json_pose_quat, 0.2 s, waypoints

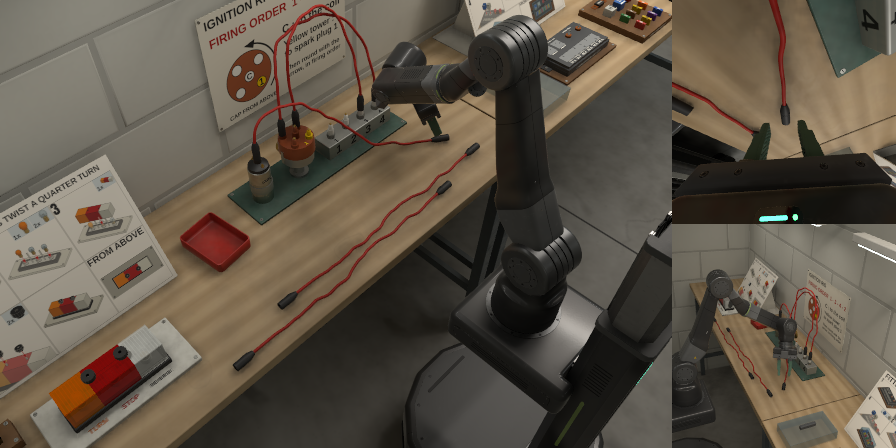R 492 -179 66, -17 -36 -92, 86 -51 4, 38. Base. Camera -219 813 1118, 47 -43 -77, -70 -72 -3
{"arm": {"position": [0.492, -0.179, 0.066], "rotation": [0.120, 0.854, 0.478, -0.167], "gripper": 0.038}, "base": [0.000, 0.000, 0.000]}

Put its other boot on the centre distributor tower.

{"arm": {"position": [0.490, -0.185, 0.061], "rotation": [0.115, 0.838, 0.498, -0.190]}}
